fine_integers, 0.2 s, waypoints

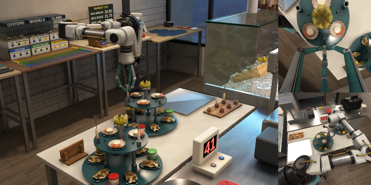R 181 -591 216, 0 0 -100, 6 -100 0, 7, tips 0 -9 199, 8 5 199, -10 5 199. Base. Camera 763 -2118 820, -30 88 -36, 95 31 -2
18141,-59138,21616,31382,904,-5,715,0,-946,19898,807,502,19884,-950,546,19933,0,0,0

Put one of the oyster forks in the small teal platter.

18141,-59138,21416,31379,898,2,0,0,-247,19620,-387,-77,19369,235,13,19539,-43,13,4
